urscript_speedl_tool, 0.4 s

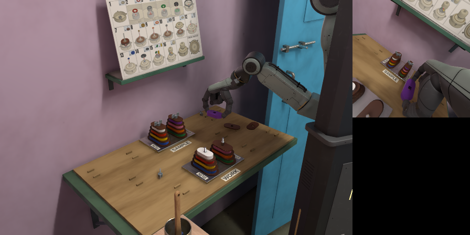R 152 603 1196, -8 99 -6, -75 -2 66, 40, tips 20 18 142, 19 100 147, 8 54 76, -14 52 67. Base. Camera 777, -1 46 89, 100 2 0

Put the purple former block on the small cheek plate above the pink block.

speedl(in_tool([0.083, -0.116, 0.011, -0.03, -0.02, 0.17]), a=5)
rq_move(199)
set_thumb([0.000, 0.000, 0.000])
set_index([0.000, 0.001, 0.000])
set_middle([0.000, 0.000, 0.000])
set_ring([0.000, 0.000, 0.000])
set_base([0.000, 0.000, 0.000])
